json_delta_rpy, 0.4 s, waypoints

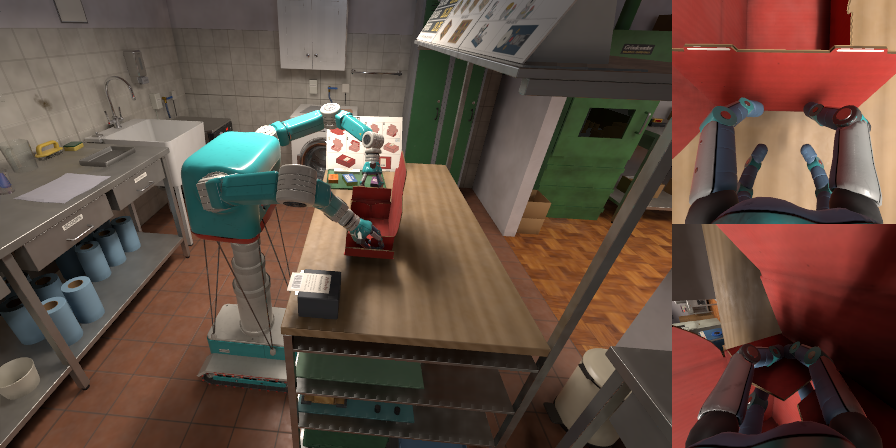R 559 -169 35, 75 6 -66, -54 62 -56, 2, tips 0 -7 122, 6 0 123, 0 8 123, -6 0 122. L 522 114 102, 4 -45 -89, -70 -64 30, 61, tips 0 37 123, 38 0 123, 0 -37 123, -38 0 123. Base. Camera 479 -1111 688, -7 85 -52, 100 10 3

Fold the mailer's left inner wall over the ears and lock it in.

{"right": {"position": {"x": -0.2, "y": -0.4, "z": -9.6}, "rotation": {"roll": 0.0, "pitch": -0.9, "yaw": 0.2}, "grip": 0.00, "thumb": {"thumb_x": 0.0, "thumb_y": 22.6, "thumb_z": -17.6}, "index": {"index_x": -34.0, "index_y": 1.0, "index_z": -31.0}, "middle": {"middle_x": 0.0, "middle_y": -34.0, "middle_z": -31.0}, "ring": {"ring_x": 32.1, "ring_y": 0.0, "ring_z": -29.0}}, "left": {"position": {"x": 6.2, "y": -27.0, "z": -13.6}, "rotation": {"roll": -3.9, "pitch": 1.7, "yaw": -0.5}, "grip": 0.50, "thumb": {"thumb_x": 0.0, "thumb_y": 1.8, "thumb_z": 0.5}, "index": {"index_x": -0.1, "index_y": 0.0, "index_z": 0.1}, "middle": {"middle_x": 0.0, "middle_y": -0.1, "middle_z": -0.1}, "ring": {"ring_x": 0.2, "ring_y": 0.0, "ring_z": -0.1}}}
